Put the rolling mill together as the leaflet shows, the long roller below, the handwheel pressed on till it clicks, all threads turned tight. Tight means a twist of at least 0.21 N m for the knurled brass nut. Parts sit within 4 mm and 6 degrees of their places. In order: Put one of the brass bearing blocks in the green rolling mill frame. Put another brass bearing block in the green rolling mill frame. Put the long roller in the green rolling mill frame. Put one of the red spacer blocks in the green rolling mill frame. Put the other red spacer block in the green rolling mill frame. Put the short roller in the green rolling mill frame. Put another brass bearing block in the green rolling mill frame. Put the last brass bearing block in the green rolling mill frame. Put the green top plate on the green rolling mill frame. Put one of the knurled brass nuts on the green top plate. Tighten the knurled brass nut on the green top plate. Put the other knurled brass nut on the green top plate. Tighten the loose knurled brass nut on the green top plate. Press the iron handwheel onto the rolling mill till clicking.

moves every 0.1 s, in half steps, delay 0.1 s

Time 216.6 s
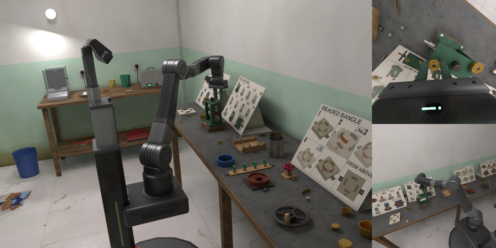C518 R535623728500600500425500567029e477558657

hold
R497498496500508500500
R497498496500546500500
R497498496500588500500
R497498496500610500500
R496498498500614500500
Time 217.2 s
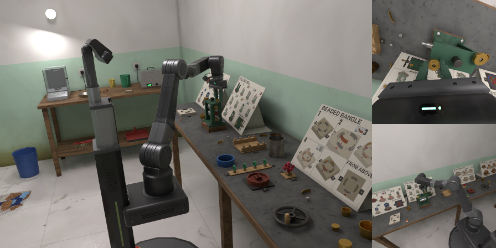C518 R535623728500600500460500591029e476558657

R496498498500614500500
R496498498500614500500
R498498499500614500500
R498498499500614500500
R498498499500614500500
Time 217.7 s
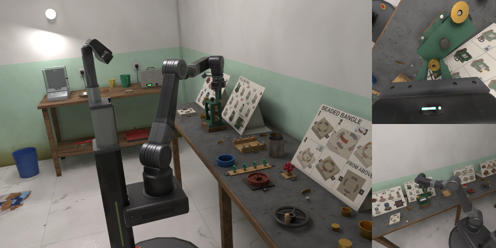C518 R535623728500600500550500587029e477558657

R498498499500614500500
R498498499500614500500
R498498499500614500500
R498498499502614501500
R498498499502614501500
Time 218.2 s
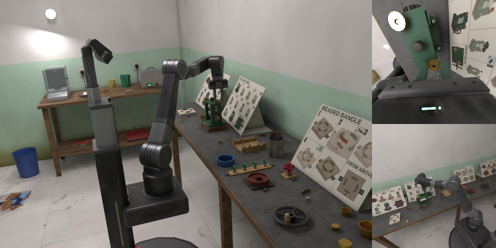C518 R535623728500600499600500490029e477558657

R498498499500614500500
R498498499500614500500
R498496499501614498500
R498496499501614498500
R498496499500612500500
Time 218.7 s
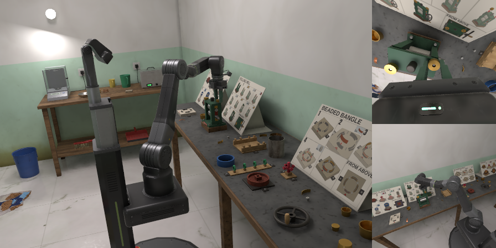C518 R535623728500600500550500414029e477558657

R498496499500612500500
R499496497501614498500
R499496497501614498500
R499496497500612500500
R499496497500612500500
